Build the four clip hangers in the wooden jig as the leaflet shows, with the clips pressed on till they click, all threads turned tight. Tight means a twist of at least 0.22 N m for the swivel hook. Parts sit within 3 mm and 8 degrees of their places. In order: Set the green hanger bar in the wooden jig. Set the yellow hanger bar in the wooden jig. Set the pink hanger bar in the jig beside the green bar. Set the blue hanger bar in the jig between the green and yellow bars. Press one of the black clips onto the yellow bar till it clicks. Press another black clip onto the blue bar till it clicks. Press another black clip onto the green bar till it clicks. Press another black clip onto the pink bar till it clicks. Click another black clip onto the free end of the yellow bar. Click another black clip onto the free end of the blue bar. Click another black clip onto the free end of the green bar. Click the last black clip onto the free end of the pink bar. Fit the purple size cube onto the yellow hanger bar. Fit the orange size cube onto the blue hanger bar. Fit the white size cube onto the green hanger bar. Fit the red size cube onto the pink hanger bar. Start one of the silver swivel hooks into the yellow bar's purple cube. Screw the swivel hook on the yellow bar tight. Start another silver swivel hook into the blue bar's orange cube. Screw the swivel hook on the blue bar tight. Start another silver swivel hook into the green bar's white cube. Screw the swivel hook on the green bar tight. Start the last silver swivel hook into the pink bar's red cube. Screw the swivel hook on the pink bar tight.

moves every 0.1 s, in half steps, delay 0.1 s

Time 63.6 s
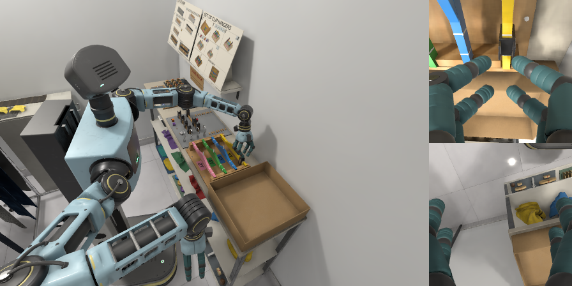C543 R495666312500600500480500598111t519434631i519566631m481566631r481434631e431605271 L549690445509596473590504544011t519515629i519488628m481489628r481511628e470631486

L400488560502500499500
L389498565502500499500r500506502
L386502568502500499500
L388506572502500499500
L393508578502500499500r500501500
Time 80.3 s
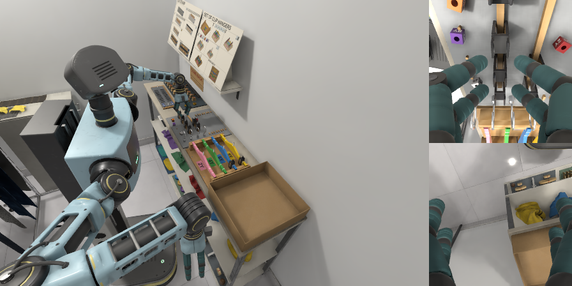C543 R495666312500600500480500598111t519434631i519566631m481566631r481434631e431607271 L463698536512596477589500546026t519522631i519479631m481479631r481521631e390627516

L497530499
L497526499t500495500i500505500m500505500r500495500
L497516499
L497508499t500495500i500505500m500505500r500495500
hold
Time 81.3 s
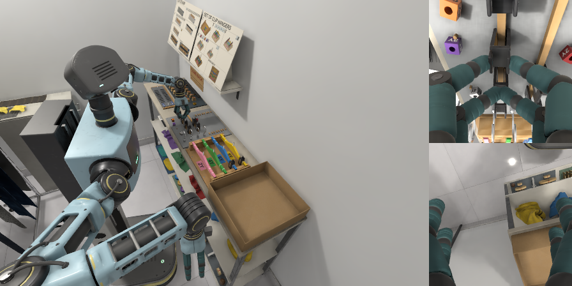C543 R495666312500600500480500598111t519434631i519566631m481566631r481434631e431607271 L463704536512596477589500546013t519513629i519484631m481496626r481504626e391627517

Lt499468480i500549458m500535469r500464468
L500490500t499468479i500549457m500535468r500464467
L500474500
L504454494t500463473i500552445m500540458r500460457
L508436485t501462471i500553442m500541455r500459454
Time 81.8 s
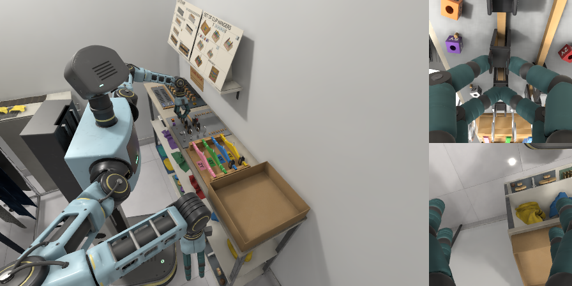C543 R495666312500600500480500598111t519434631i519566631m481566631r481434631e431607271 L463701536512596477589500546013t518513629i519484631m481495626r481504626e390627517

L516430473i500553441m500541454r500459453
L524432460
L536442446t499462471i500553440
L547452430
L556462417
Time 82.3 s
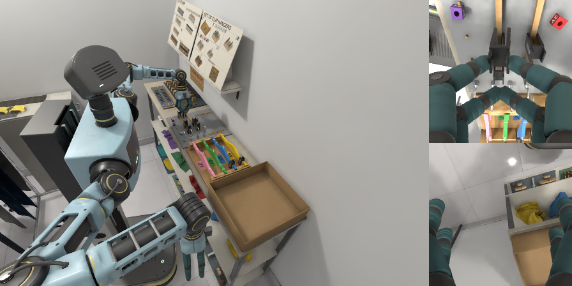C543 R495666312500600500480500598111t519434631i519566631m481566631r481434631e431607271 L468688529512597477589500546013t519513629i519484631m481496626r481504626e390626516

L561470408
L566476401
L569482397
L570484395
L570486395e579510508
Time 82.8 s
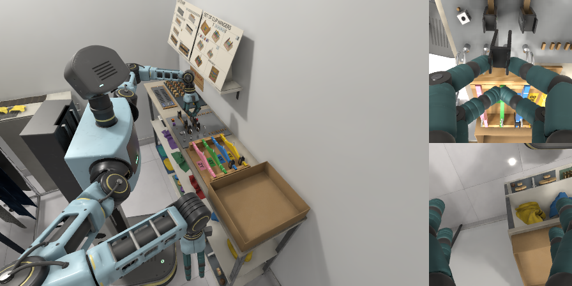C543 R495666312500600500480500598111t519434631i519566631m481566631r481434631e431607271 L484681507512597477589500546013t518513629i519484631m481496626r481504626e403629519

Re498490501 L570484395e585504502
L568484395
L568484395
L567484394
L565484393
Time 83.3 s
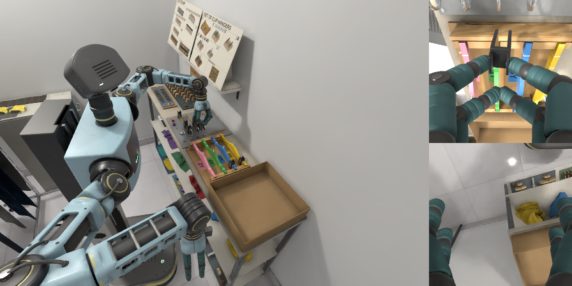C543 R495666312500600500480500598111t519434631i519566631m481566631r481434631e431605271 L499678486511597477589500546013t518513629i519484631m481496626r481504626e419630519

L561484390t501462472i500552439
L557484390e597496462
Re501506497 L552484385e594492456
L547484383
L543486383
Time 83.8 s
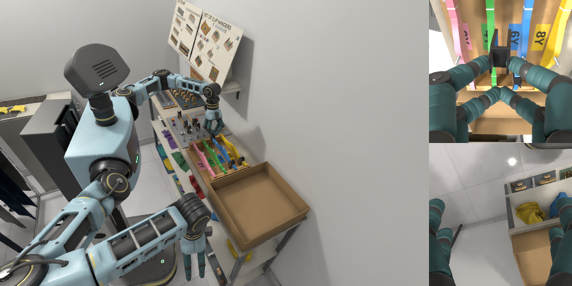C543 R495666312500600500480500598111t519434631i519566631m481566631r481434631e431606271 L515675458511597477589501546013t518513629i519484631m481496626r481504626e446630510

L538490387
L534498394
L530512407
L523528421
L517544441
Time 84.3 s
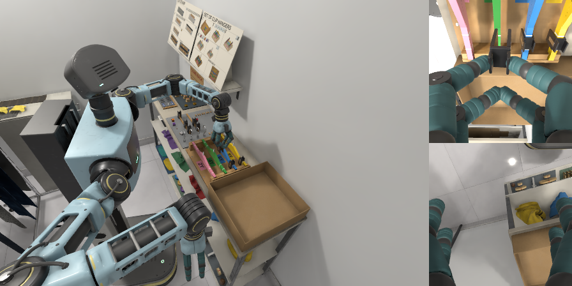C543 R495666312500600500480500598111t519434631i519566631m481566631r481434631e431606271 L524674436511597477589500546013t518513629i519484631m481496626r481504626e460630499

L512558459
L505562478
L502554490
L497538499
hold
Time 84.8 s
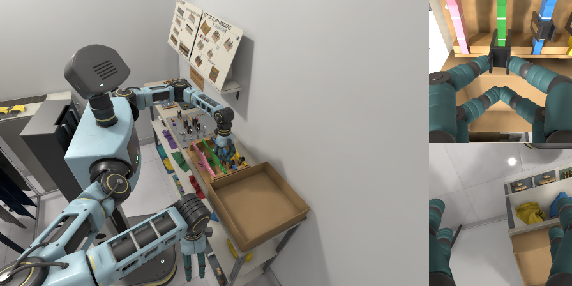C543 R495666312500600500480500598111t519434631i519566631m481566631r481434631e431606271 L527687427512597477589500546013t518513629i519484631m481496626r481504626e465635493

L497506503
hold
hold
Lt500462473i499552438
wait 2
L497498503
